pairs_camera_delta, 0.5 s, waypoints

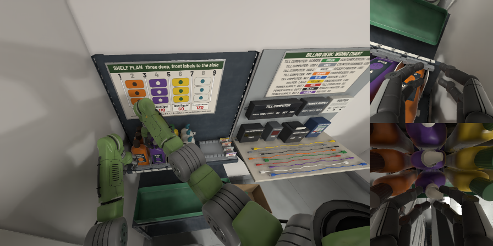R -177 125 716, 1 77 64, 100 -7 6, 31, tips 18 -24 146, 18 24 146, -18 11 146, -18 -10 146. L -319 249 703, -4 64 77, -92 27 -28, 29, tips 19 23 147, 18 -23 147, -18 -23 147, -18 23 147. Base. Camera 1688, 0 -76 -65

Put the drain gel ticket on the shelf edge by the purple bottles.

R: position x=+1 y=+2 z=-4 grip=+21 thumb thumb_x=+0 thumb_y=-12 thumb_z=+1 index index_x=+0 index_y=+11 index_z=+0 middle middle_x=+0 middle_y=+24 middle_z=+0 ring ring_x=+0 ring_y=-25 ring_z=+0 | L: position x=+1 y=+0 z=-1 grip=-1 thumb thumb_x=+0 thumb_y=+0 thumb_z=+0 index index_x=+0 index_y=+0 index_z=+0 middle middle_x=+0 middle_y=+0 middle_z=+0 ring ring_x=+0 ring_y=+0 ring_z=+0 | base forward=+0 left=+0 turn_left=+0.0
